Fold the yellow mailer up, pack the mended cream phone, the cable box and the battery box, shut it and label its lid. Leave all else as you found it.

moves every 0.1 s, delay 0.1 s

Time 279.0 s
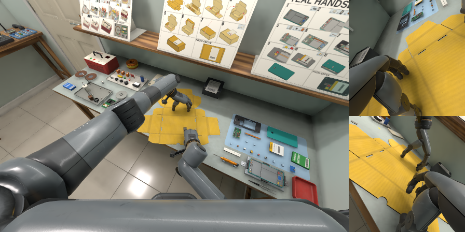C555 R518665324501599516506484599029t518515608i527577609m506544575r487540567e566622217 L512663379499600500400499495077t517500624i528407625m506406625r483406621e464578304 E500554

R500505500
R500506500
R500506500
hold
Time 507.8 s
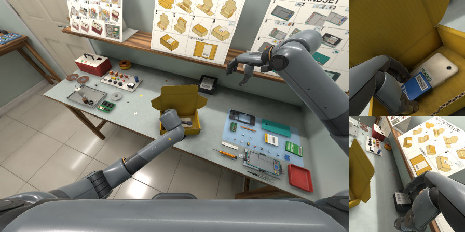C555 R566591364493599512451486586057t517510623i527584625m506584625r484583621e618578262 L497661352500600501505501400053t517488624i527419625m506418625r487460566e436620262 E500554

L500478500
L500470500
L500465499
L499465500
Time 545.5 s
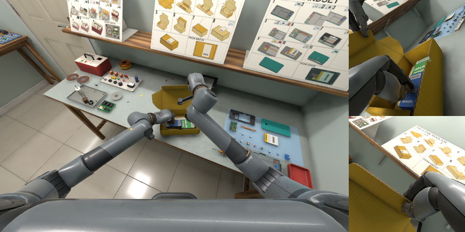C555 R521613376494583556498444583000t516541622i524554624m506555625r487554622e577616263 L495658351532592522423539449000t515452620i524448625m506449624r487448621e407610261 E500554

Rt500499500i500501500m500501500r500501500
Rt500499500i500501500m500501500r500501500
Rt500499500i500502500m500502500r500502500
R500501502500500500500t500499500i500502500m500502500r500503500
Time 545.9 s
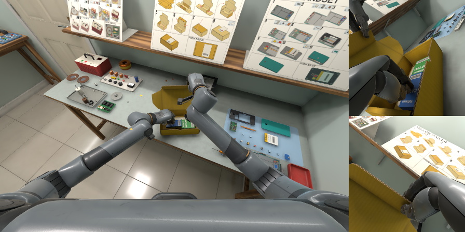C555 R521613376494583556498444583001t516539623i524556625m506556625r487556622e577616263 L495658351532592522423539449000t515452620i524448625m506449624r487448621e407610261 E500554

Rt500494500i501506500m500507500r500505499
Rt501488501i501510500m500510500r499509499
Rt501490501r499509499
R500501501
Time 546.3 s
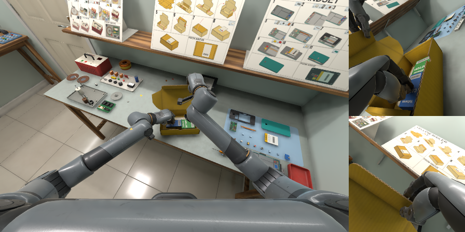C555 R521613376494583556498444583016t516531623i525564625m506564625r486563621e577616263 L495658351532592522423539449000t515452620i524448625m506449624r487448621e407610261 E500554

hold
hold
R500501502t500499500
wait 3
R500500500
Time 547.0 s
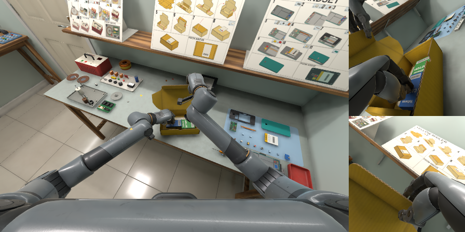C555 R521613376494583556498444583024t516527624i525567625m506567625r486567621e577616263 L495658351532592522423539449000t515452620i524448625m506449624r487448621e407610261 E500554

R502493496
R506485491499500500500
R516478488495500500500
R525477487490498499500
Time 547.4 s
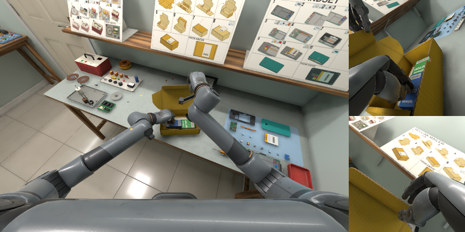C555 R523609373494584554498445584024t516527624i525567625m506567625r486567621e578616262 L495658351532592522423539449000t515452620i524448625m506449624r487448621e407610261 E500554

R528488490489494498500
R528503494490489497500e533483498
R527512496490486496500
R526514497491485495500
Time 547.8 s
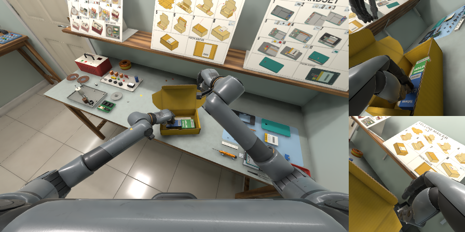C555 R535606368492591541486459590024t516527624i525567625m506567625r486567621e590611262 L495658351532592522423539449000t515452620i524448625m506449624r487448621e407610261 E500554

R525516498491484496500
R525516498491484496500
R525517497491485496500
R525517497490485496500
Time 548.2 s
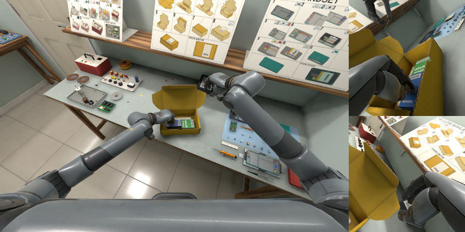C555 R545613365490596526461472588024t516527624i525567625m506567625r486567621e604601259 L495658351532592522423539449000t515452620i524448625m506449624r487448621e407610261 E500554

R525516498490484496500
R523516499492484497500
R518516503496484500500
R513516507500483503500
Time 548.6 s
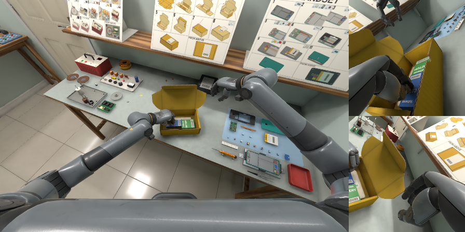C555 R555620363491599512440485578024t516527624i525567625m506567625r486567621e612591260 L495658351532592522423539449000t515452620i524448625m506449624r487448621e407610261 E500554

R511515509503482504500
R511516510503483504500
R510516510503483504500
R508514510503484504500
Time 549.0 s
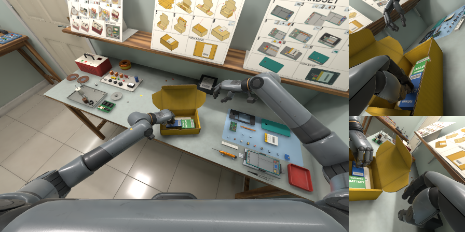C555 R560627367482598513423478559024t516527624i525567625m506567625r486567621e612589262 L495658351532592522423539449000t515452620i524448625m506449624r487448621e407610261 E500554

R505509506502490503500
hold
hold
hold
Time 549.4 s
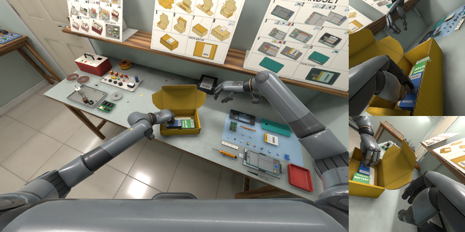C555 R562629368477596513417474549024t516527624i525567625m506567625r486567621e609590266 L495658351532592522423539449000t515452620i524448625m506449624r487448621e407610261 E500554

R495509510503497506500t500504500i500497500m500496500r500497500
R491518519506493512500t500505500i500495500m500494500r500496500
R489521523507492514500t500505500m500494500r500496500
R487520522507493514500t500505500i500495500m500494499r500496500
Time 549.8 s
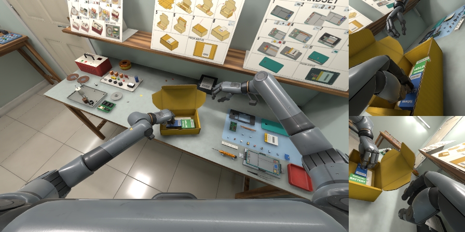C555 R559634374465592517417461541016t517530624i525564625m506563625r486565621e605594270 L495658351532592522423539449000t515452620i524448625m506449624r487448621e407610261 E500554

R482516514505494512500t500504500i500495500m500494499r500496500
R477510506504495509500t500504500i500495500m500494500r500496500
R477502494503498504500t500505500i499495500m500495500r500496500
R480496483501502501500t500505500i499495500m500495500r500496500
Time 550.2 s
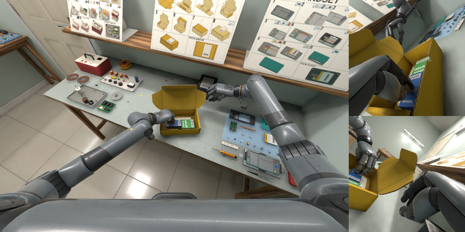C555 R550639378449584520422445531005t517535624i524558625m506556625r486560621e594598278 L495658351532592522423539449000t515452620i524448625m506449624r487448621e407610260 E500554

R486494476500504500500t500505500i500495500m500496500r500496500
R489495476500505500500t500505500i500496500r500496500
R487497479499506500500t501510497i500495498m500497499r500495500
R483497481499508500500t503523490i499487494m500493496
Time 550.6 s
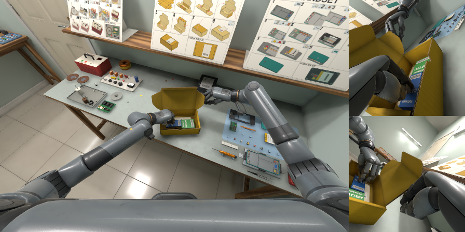C555 R544636368451584524424445535000t516540624i524552625m506552625r487555621e598602266 L495658351532592522423539449000t515452620i524448625m506449624r487448621e407610261 E500554

R479498485500510500500t502514495i499492497m500496498r500497500
R477499491500510500500t502508497i500495498m500498499
R474500496500510500500t501501500i500498500m500499500e501503490
R473502500500510500500t501501499i500499500
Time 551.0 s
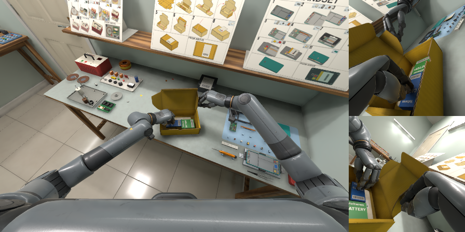C555 R535635363455584530430445546000t516542623i524551624m506551624r487552621e601605256 L495658351532592522423539449000t515452620i524448625m506449624r487448621e407610261 E500554

R473504504500510500500m500499500
R474505508501511500500
R477507511501512500500
R480508512500511500500
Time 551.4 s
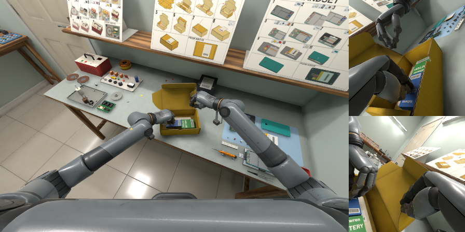C555 R524636365460583538439445557000t516540623i524552625m506550624r487551621e597609254 L495658351532592522423539449000t515452620i524448625m506449624r487448621e407610261 E500554

R484508511500510499500
R488508509500508499500
R494505506
R498504504500502500500
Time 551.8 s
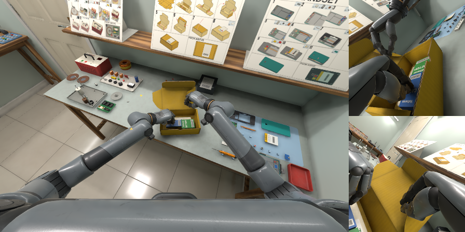C555 R519638369465583543447445564000t516541623i524552625m506550625r487550620e583617252 L495658351532592522423539449000t515451620i524448625m506449624r487448621e407610261 E500554

hold
R500502502500500500500
hold
hold
hold
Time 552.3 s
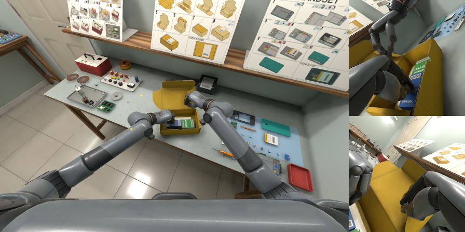C555 R519638369465583543447445564000t516541623i524552625m506550625r487550620e582618252 L495658351532592522423539449000t515451620i524448625m506449624r487448621e407610261 E500554

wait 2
R500502501
Ri500498499
hold
Rt501504499
R501501500499499500500
R505496493497496498500
R509491485496493496500
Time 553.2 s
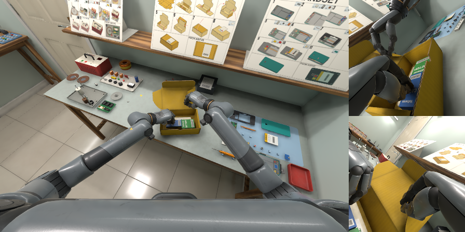C555 R519638368465584542446446564000t516541623i524552625m506550625r487550620e582617252 L495658351532592522423539449000t515451620i524448625m506449624r487448621e407610261 E500554

R511488481495492496500
R510488481495492496500
R506493489
hold
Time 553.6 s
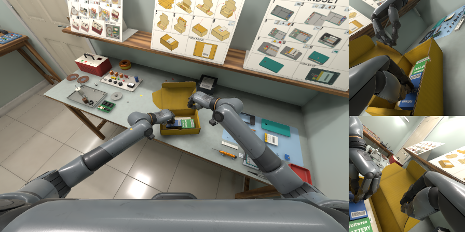C555 R523633360467588533436453561000t516541623i524552625m506550625r487551621e593612251 L495658351532592522423539449000t515451620i524448625m506449624r487448621e407610261 E500554

R500501501499499500500
hold
hold
hold
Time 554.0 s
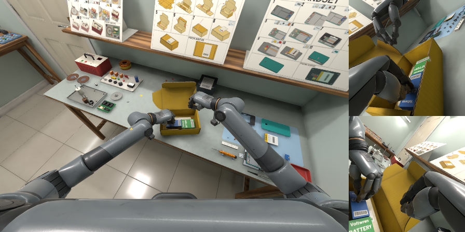C555 R523633359466588532436453561000t516541623i524552625m506550625r487551621e595611251 L495658351532592522423539449000t515451620i524448625m506449624r487448621e407610261 E500554

hold
R499501502t500503499
hold
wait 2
L499487500
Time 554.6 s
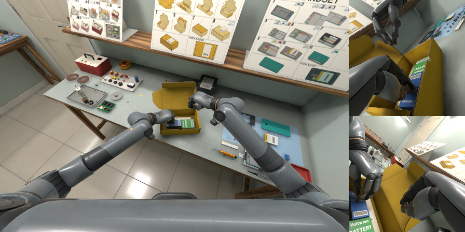C555 R523633359466588532436453561000t516541623i524552625m506550625r487551621e594611251 L495658351532592522423539449000t515451620i524448625m506449624r487448621e407610261 E500554

L497468500
L486461501498501502500
R500502498500499499500 L472469499496502505500
R499509490497494497500 L462476498495503507500
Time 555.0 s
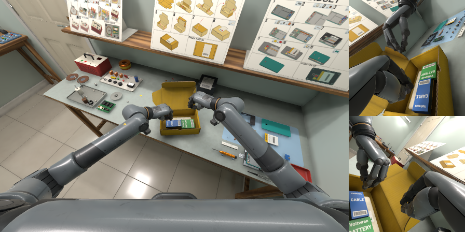C555 R523633359466589532435453561000t516541623i524552625m506550625r487551621e594611250 L491646350529594519421535449000t515452620i524449625m506449624r487448621e403607261 E500554

R498517483495490494500 L457480498494504507500
R498522481495488493500 L456483502494504507500
R497524483495489495500 L457484507495504505500e481473505
R496526490497494498500 L460486519498505502500t506476487i498519490m500510495e490480508
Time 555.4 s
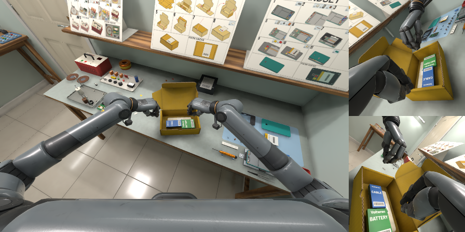C555 R522641352470593522423463553000t516541623i524552625m506550625r487551621e599608252 L473637350520597511416522451000t515452620i524449625m506449624r487448621e390594263 E500554

R495529498 L463488529500506499500t504484491i499514493m500507496e498486514
R495530502501499501500 L465488534501506498500t503491495i499510496m500505498
R496528502501500502500 L468489532501506498500t501499498i500505498m500502499
R498517501 L481493520t500506501i500501501m500500501
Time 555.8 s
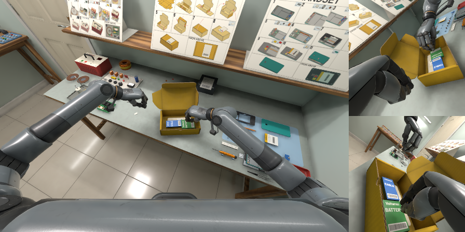C555 R520654351469593520422463550000t516541623i524552625m506550625r487551621e597609253 L457632362522597509412524459000t515453620i524448625m506449624r487448621e388587268 E500554

L494497506500501499500m500499501
hold
Lt500502500i500501500
hold
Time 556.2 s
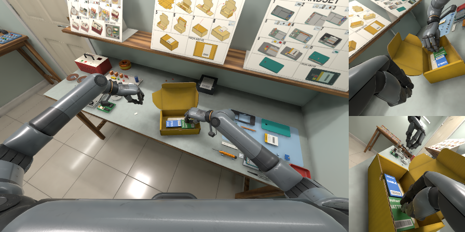C555 R519657351468593520422463550000t516541623i524552625m506550625r487551621e595610253 L453630366524597509411525461000t515458621i524448625m506448625r487448621e390587272 E500554

hold
L500501501
R500499499 L499501500t501493498i500505498m500502499
L500501500t503479491i499513494m500507496
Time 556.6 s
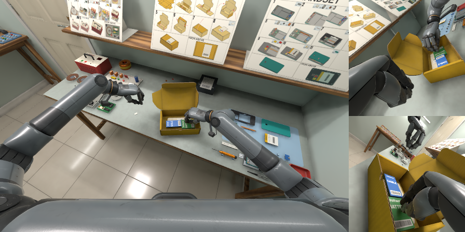C555 R520657351469593520422463550000t516541623i524552625m506550625r487551621e596610253 L453631366523597509411525461000t515459621i524448625m506448626r487448621e390587271 E500554

Lt504475488i499515492m500509495
L500500500t503484493i499510495m500506497
Lt502493497i500505498m500503499
R500502500 Lt501502500i500500501m500501500
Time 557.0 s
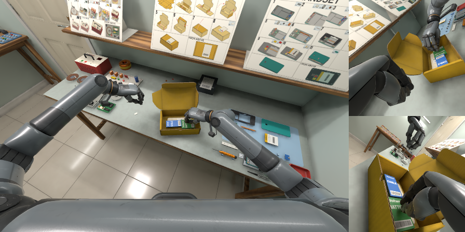C555 R520656350469593520422463550000t516541623i524552625m506550625r487551621e596610252 L453631366523597509412525461000t514454620i524449624m506448625r487448621e390587271 E500554

R500504500 Lt500505501i500499501m500500501
R500506500 Lm500501500
R500506500 Lm500500499
R500507500t501503499 Lm500500499
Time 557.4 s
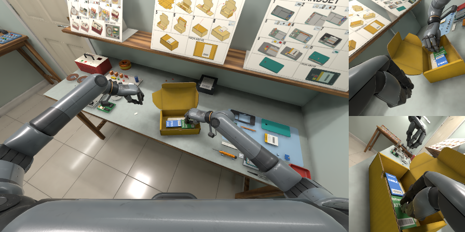C555 R520658351468593520422463550000t516541623i524552625m506551625r487551621e595610253 L453631366523597509412525461000t514459621i524448625m506448626r487448621e390587271 E500554

R501508499t502516493i499490496m500495497
Rt505529485i499482491m500491495 Lm500501500
R500507500t506535479i498478488m500489493 Lt501500500
Rt506533480
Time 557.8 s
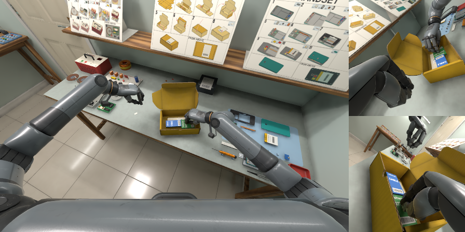C555 R520659351468593520422462550000t515546621i524551624m506551624r487551621e595610253 L453631366523597509411525461000t514459621i524449625m506448625r487448621e390587272 E500554

Rt505525485i499483491m500491495 Lt501499500
Rt507530481i498479489m500489494 Li500501500
R500505500 L503506508501502497500
R500506500 L508515520503507492500m500501500
R500507501t507530482 L512522529505510488500m500502499
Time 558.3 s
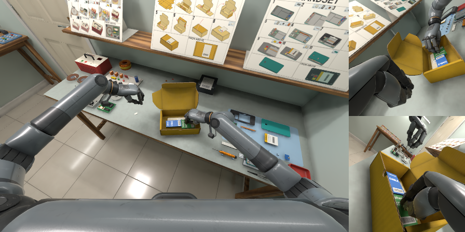C555 R520659351468593521422462550000t515548620i524551624m506551624r487551621e595610253 L454632367525596510412527462000t515459621i524449625m506448626r487448621e391588273 E500554

L513524532505511487500
R500508500i498478488 L520519522504509489500
Rt507531482i498477488 L531507507503505493500t501499500
L529497495502501497500
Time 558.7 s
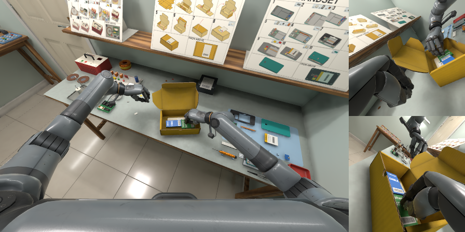C555 R520659351468592521422462550000t515548620i524552624m506551624r487551621e595610253 L461640378544589510414545478000t515459621i524449625m506449625r487448621e408593286 E500554

Rm500488494 L517492485501498499500t501498500
L511491479500494500500t501498500i500501500m500502499
L510491478500491500500e475504471
L514491480500488500500t501498500
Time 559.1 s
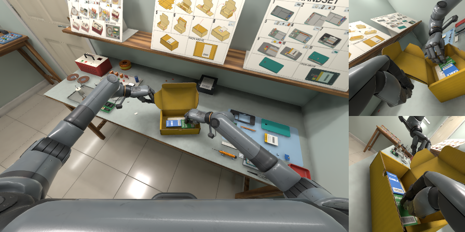C555 R520659351468592521422462550000t515549621i524552625m506552624r487551621e595610253 L470637373546588513416548476000t515459621i524449625m506449625r487448621e405597280 E500554

L519494484500485500500
L524496489500485500500
L527497494500485500500
L528499500500486500500
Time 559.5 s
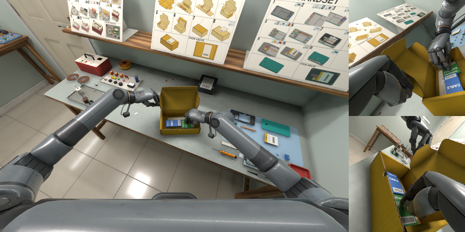C555 R520659351468592521422462550000t515549621i524552625m506552624r487551621e595610253 L478635366542588522422548460000t515459622i524450625m506450625r487448621e397597269 E500554

L529503504501488500500
L527506508501488500500
L524508511500488500500
L520510513500487500500
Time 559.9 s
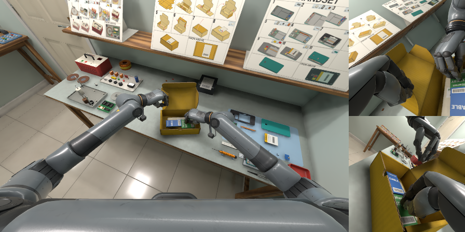C555 R520659351468592521422462550000t515549621i524552625m506552624r487551621e595610253 L489635366538587530432549445000t515459622i524450625m506450625r487448621e404605267 E500554

L517512514500487501500
L512510512500490501500
L506507507
Lt501498499i500500499
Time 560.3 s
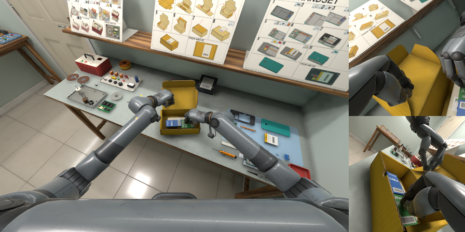C555 R520659351468592521422462550000t515549621i524552625m506552624r487551621e595610253 L496638371532587536442548434000t515459622i524450625m506449625r487450620e420616263 E500554

L500503502
hold
hold
hold
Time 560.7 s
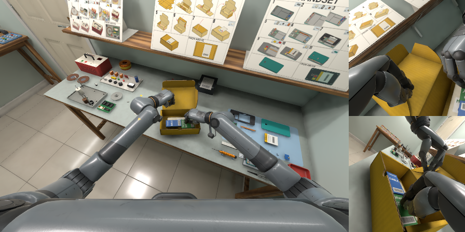C555 R520659351468592521422462550000t515549621i524552625m506552624r487551621e595610253 L496639372532587537443548434000t515460622i524451624m506449625r487450620e422616263 E500554

Lt500498500i500498501
hold
hold
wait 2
Li500501500
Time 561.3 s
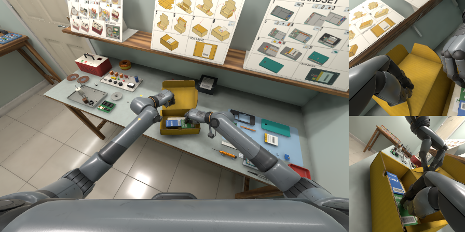C555 R520659351468592521422462550000t515549621i524552625m506552624r487551621e595610253 L496639372531588537443548434000t515459622i524449625m506449625r487450620e422616263 E500554

hold
L498499498
L496493492499501500500
L493488486499502501500
L492485482499503501500
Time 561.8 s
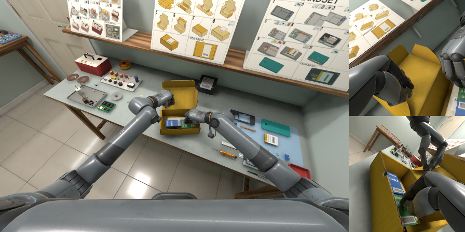C555 R519659351468592521422462550000t515549621i524552625m506552624r487551621e595610253 L495637369531588536442548434000t515459622i524449625m506449625r487449621e420616262 E500554

L492485481497503502500
L493488481492502506500
L492492483489501509500
L489495484488502511500i500502499
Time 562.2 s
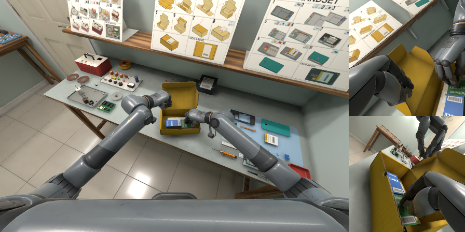C555 R520659351468592521422462550000t515549621i524552625m506552624r487551621e595610253 L491631360526592529437539433000t515459622i524449625m506449625r487449621e413614259 E500554

R500509499 L478500488490506510500
L462506494493511507500
R500508499 L450511499495515505500
L446511501496516504500
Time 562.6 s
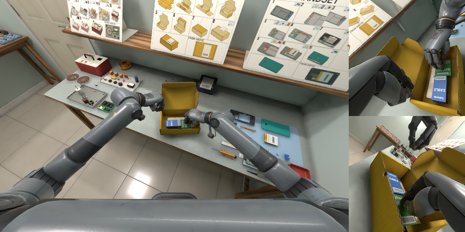C555 R519659351468592521422462550000t515549621i524552625m506552624r487551621e595610253 L478632354516598515425522437000t515459622i524449625m506449625r487448621e403607262 E500554

L459507502497512502500
L481503502498506501500
Lt500498500
hold
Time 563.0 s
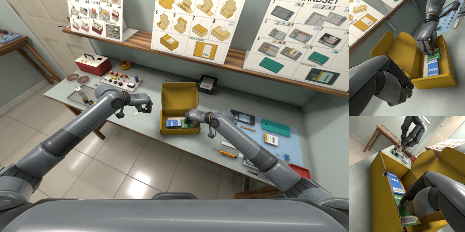C555 R520659351468592521422462550000t515549621i524552625m506552624r487551621e595610253 L465634354514599509416517448000t515459622i524449625m506449625r487448621e393598262 E500554

hold
hold
R500489499498500498500t507529482i498477488m500488494 L484507514500502500500t500499499m500501499
R499471499497501497500t505520489i499484492m500493496r500502500 L467513526500505499500t500509501i501492502m500491501r499490502
R497464502495504493500t503501499i500498498m500501499r499506500 L460515530500507499500t499528502i502475503m500474502r498476503
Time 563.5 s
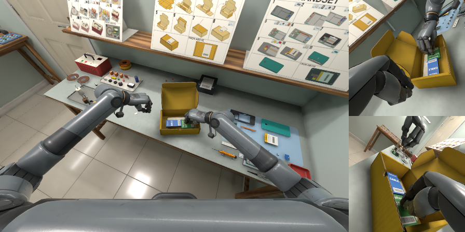C555 R520658350469593520422463551000t515549621i524552625m506552625r487551621e595610253 L462636356514599509415517449000t515458622i524449625m506449625r487448621e393597264 E500554

R497469500491507489500t502487503i501507500m500507500r499509500 L463513527500506500500t498540501i504460501m500463502r497465501
R497472499490508488500t502486503i501507500m500507500 L478507516500503500500t500534500i503468499m500467499r497467498
R498473499491508488500 L494502505t501520499i502480497m500480497
R498472502493510490500 Lt502508499
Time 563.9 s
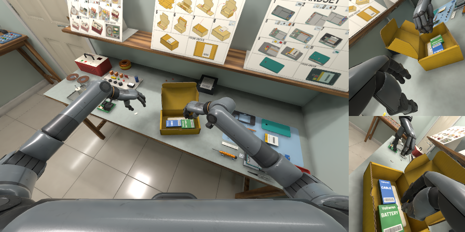C555 R519644350484598511423480561001t517540623i524557624m506558624r486559621e595609257 L449641367516598508412518456062t513493624i527414627m506414627r484415623e395594270 E500554

R497471505495512493500
R494471509497514496500 Lt501501500
R492470512499517498500 Lt501500500
R492470513500517499500 Lt502499501
